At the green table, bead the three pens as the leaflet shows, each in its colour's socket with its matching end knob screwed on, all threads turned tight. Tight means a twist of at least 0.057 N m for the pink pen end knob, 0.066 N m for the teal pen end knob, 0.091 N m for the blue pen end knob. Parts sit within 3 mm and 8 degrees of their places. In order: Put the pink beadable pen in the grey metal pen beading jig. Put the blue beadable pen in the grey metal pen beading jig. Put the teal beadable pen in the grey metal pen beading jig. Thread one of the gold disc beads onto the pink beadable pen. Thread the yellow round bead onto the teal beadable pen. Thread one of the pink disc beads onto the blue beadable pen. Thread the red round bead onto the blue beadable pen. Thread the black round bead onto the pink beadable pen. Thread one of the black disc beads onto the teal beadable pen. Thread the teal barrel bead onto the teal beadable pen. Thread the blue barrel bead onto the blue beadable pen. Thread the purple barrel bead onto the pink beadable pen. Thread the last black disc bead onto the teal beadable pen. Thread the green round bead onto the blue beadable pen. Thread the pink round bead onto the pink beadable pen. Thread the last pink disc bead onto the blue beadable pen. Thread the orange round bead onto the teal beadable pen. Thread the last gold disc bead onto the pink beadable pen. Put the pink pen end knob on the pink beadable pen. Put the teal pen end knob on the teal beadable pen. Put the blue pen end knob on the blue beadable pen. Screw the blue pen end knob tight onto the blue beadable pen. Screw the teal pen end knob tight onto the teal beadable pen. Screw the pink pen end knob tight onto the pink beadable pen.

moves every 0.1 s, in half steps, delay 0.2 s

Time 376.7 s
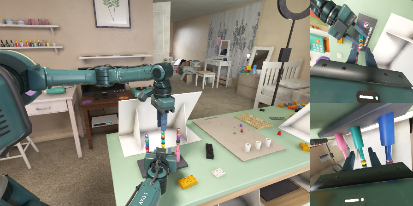C520 R510605396515522596401501515039e476574274 L509578391500600498453502588024e445535432

hold
hold
L500514500
R499498498 L498526501
L498530501
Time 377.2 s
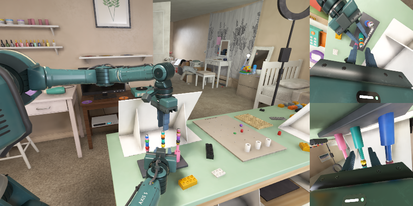C520 R510605396515522596401501515039e476574274 L509579392501600498448502585024e445535432

L498524501
L500514500
hold
hold
R500500500500500500460 L500500500500500500476
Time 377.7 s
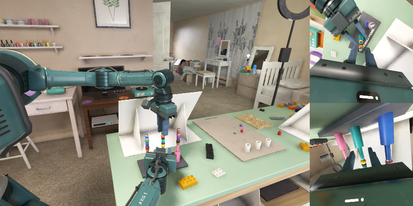C520 R510605396515522596401501515039e476574274 L509584392501600498448502585024e445538432

hold
hold
hold
hold
hold
L500500500500506500500
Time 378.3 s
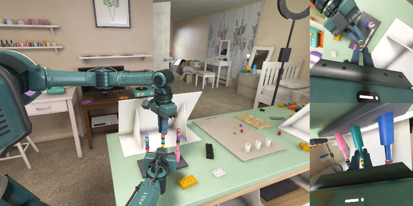C520 R509605396515522596401501515010e476574274 L509584392501600498448502585012e445538432

L500500500500538500500
L500500500500574500500
L500500500500596500500
L500500500500606500500e501490502
L500500500500612500500
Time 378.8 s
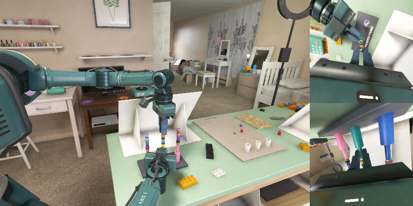C520 R509605396515522596401501515009e476573274 L509584392501600499482502598012e445537432

L498500501500614500500
L498500501500612500500
L497500499500612500500
L499500498500612500500e502492499
L499500498500614500500
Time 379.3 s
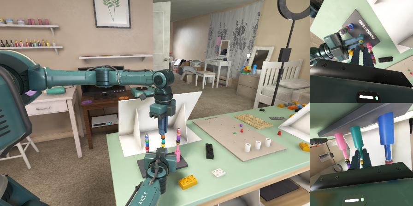C520 R509605396515522596401501515009e476574274 L509584392501600499575500566012e445536432

L498500501500614500500
L498500501501612502500
L498500501501612502500e504490498
L497500499500612500500
L497500499500612500500
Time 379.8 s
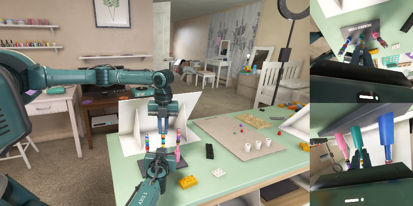C520 R509605396515522596401501515009e476574274 L509584392501600499595499469012e445534433

L498500501500614500500
L498500501501614502500
L498500501501612502500e500492500
L498500501500604500500
L498500501500590500510
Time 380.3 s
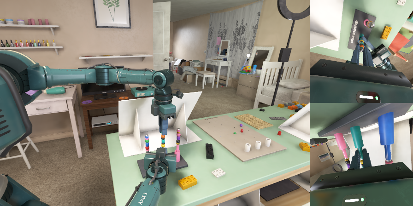C520 R509605396515522596401502515009e476574274 L509584392500600498521498402012e445533433

L498500501500554500508
L500500500500520500500
hold
L500500500500494500500
L500500500500462500500
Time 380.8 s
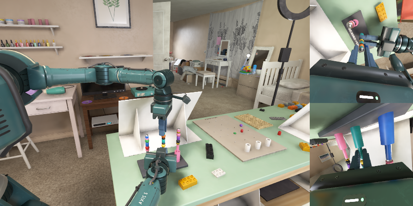C520 R510605396515522596401501515009e476574274 L509584392500600498468499405020e445533433

L500500500500432500500e502496499
L500500500500434500500
L500498500500450500500
L500500500500460500500
L500500500500464500500
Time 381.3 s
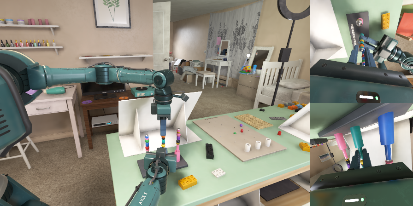C520 R510605396515522596401501515009e476574274 L509584392501600499509499400020e445533433

L500500500500464500500
L500500500500458500500
L500500500501432502500
L500500500501410502500
L500500500500422500500e502496499
